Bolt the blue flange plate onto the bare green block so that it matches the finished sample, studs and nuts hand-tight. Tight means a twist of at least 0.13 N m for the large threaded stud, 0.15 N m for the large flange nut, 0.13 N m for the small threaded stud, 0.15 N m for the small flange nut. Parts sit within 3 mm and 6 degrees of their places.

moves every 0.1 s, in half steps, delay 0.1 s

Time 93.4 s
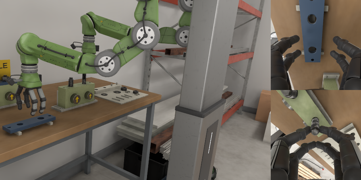C514 R438562571500600501468499595013t519485646i518513645m482505642r482495642e515507564 L397588486500600500418500557070t518544647i518458647m482458647r482543647e474534481

R504510501
R502510500
R502508500
R502508500
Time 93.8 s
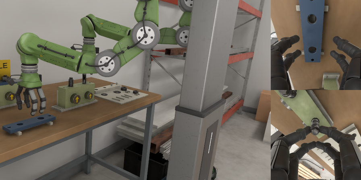C514 R438564571500600501468499595013t519485646i518513645m482505642r482495642e515508564 L397588486500600500418500557070t518544647i518458647m482458647r482543647e474534481

R504510501
R504510501
R504508501
R504508501
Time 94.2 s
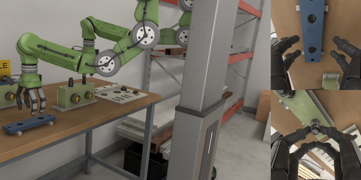C514 R438567571500600501468499595013t519485646i518513645m482505642r482495642e515510564 L397588486500600500418500557070t518544647i518458647m482458647r482543647e474534481

R504508501
hold
R504500501
hold
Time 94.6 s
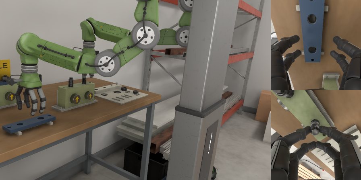C514 R438568572500600501468499595013t519485646i518513646m482505642r482495642e515511564 L397588486500600500418500557070t518544647i518458647m482458647r482543647e474534481

hold
R503498497500516500500
R504498493500538500500
R505498487500570500500
R503498484500596500500
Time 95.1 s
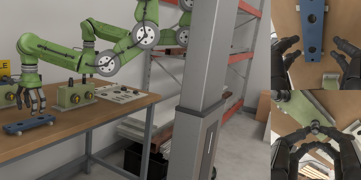C514 R438568571500600501486499599013t518485646i518513646m482505642r482495642e515511563 L398588486500600500418500557070t518544647i518458647m482458647r482543647e474534481

R499498484500610500500
R497498485500612500500
R493498486500614500500
R490498490500614500500
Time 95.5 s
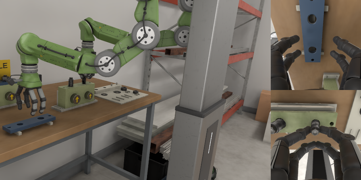C514 R437568567501600501561499579013t518485646i518513646m482505642r482495642e514514562 L398588486500600500418500557070t518544647i518458647m482458647r482543647e474534481

R487498493500614502500
R487498495502612500500
R486498499502612500500
R485498503500614500500
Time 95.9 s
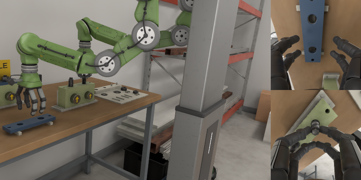C514 R434569565502600500600498507013t518485646i518514646m482505642r482495642e510517562 L398588486500600500418500557070t518544647i518458647m482458647r482543647e474534481

R486498507500614500500
R488498510500614500500
R491498512500614500500
R493498515502612500500
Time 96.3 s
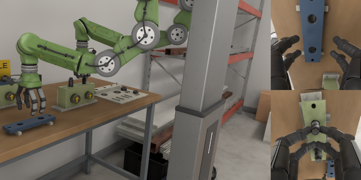C514 R431569567502600499572498431013t518485646i518514646m482505642r482495642e507519563 L397588486500600500418500557070t518544647i518458647m482458647r482543647e474534481

R497498516502612500500
R501498516500614502500
R503498517500612500500
R507498516500612500500
